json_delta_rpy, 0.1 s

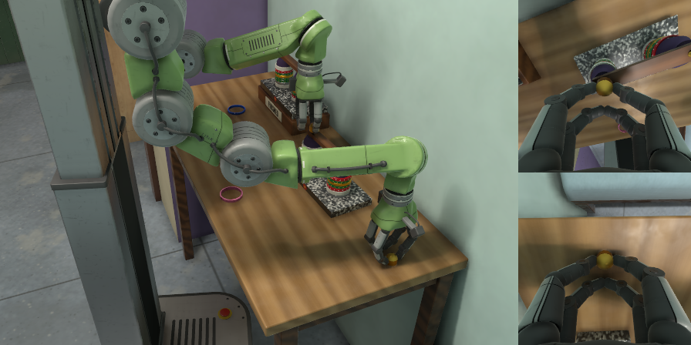R 530 -195 816, 0 0 -100, -95 -32 0, 18, tips 18 -16 147, 18 18 147, -18 5 142, -18 -6 143. L 396 144 949, 0 0 -100, -1 -100 0, 18, tips 19 16 146, 18 -18 146, -18 -6 142, -18 6 142. Base. Camera 202 -999 1617, 5 82 -58, 100 -7 -2

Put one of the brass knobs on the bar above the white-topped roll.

{"right": {"grip": 0.03}, "left": {"position": {"x": 0.6, "y": 2.2, "z": 0.0}, "rotation": {"roll": 0.0, "pitch": 0.0, "yaw": -6.2}, "grip": 0.03}}
